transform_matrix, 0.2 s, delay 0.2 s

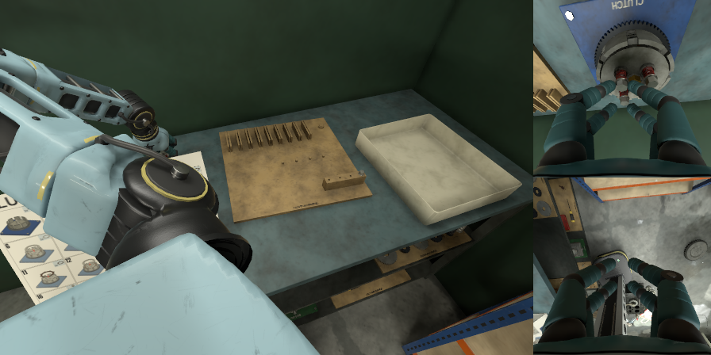R 434 -259 273, 0 0 -100, -30 -96 0, 15, tips 19 -16 131, 19 15 131, -19 16 131, -19 -16 131. L 112 691 124, 10 36 -93, -93 36 3, 14, tips 19 14 131, 19 -16 131, -19 -15 131, -19 15 131. Base. Head 58 49. Camera 93 67 638, 34 56 -75, 85 -52 0
right matrix: 0.955 -0.296 0.003 0.434 -0.296 -0.955 -0.003 -0.259 0.004 0.002 -1.000 0.273; gripper: 0.015; thumb: 0.019 -0.016 0.131; index: 0.019 0.015 0.131; middle: -0.019 0.016 0.131; ring: -0.019 -0.016 0.131
left matrix: -0.346 -0.933 0.104 0.112 -0.862 0.359 0.358 0.691 -0.371 0.034 -0.928 0.124; gripper: 0.014; thumb: 0.019 0.014 0.131; index: 0.019 -0.016 0.131; middle: -0.019 -0.015 0.131; ring: -0.019 0.015 0.131
base: 0.000 0.000 0.000
head: 1.020 0.850

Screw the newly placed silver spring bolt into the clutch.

right matrix: 0.955 -0.297 0.003 0.434 -0.297 -0.955 -0.002 -0.259 0.003 0.001 -1.000 0.274; thumb: 0.019 -0.016 0.130; ring: -0.019 -0.015 0.130
left matrix: -0.306 -0.947 0.095 0.113 -0.872 0.319 0.371 0.692 -0.382 0.030 -0.924 0.124; gripper: 0.000; thumb: 0.019 0.002 0.126; index: 0.019 0.001 0.124; middle: -0.019 0.003 0.123; ring: -0.019 -0.003 0.123
head: 1.019 0.850
